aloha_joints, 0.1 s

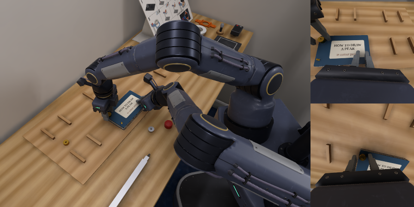R joints -19 64 -59 82 41 53 166, 539 -323 39, 0 0 -100, -46 -89 0, 36. L joints -35 88 36 76 60 -37 84, 401 -371 39, 43 -57 -70, -80 -60 0, 15. Torso joints 531. Base. Camera 487 205 731, -16 -61 -77, -98 20 4
[-0.617, 1.539, 0.622, 1.318, 1.043, -0.640, 1.462, 0.14, -0.325, 1.126, -1.038, 1.424, 0.722, 0.919, 2.902, 0.32, 0.531, 0.000, 0.000, 0.000]

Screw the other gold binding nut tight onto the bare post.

[-0.618, 1.542, 0.621, 1.315, 1.049, -0.640, 1.458, 0.14, -0.323, 1.122, -1.038, 1.424, 0.719, 0.922, 2.893, 0.32, 0.531, 0.000, 0.000, 0.000]
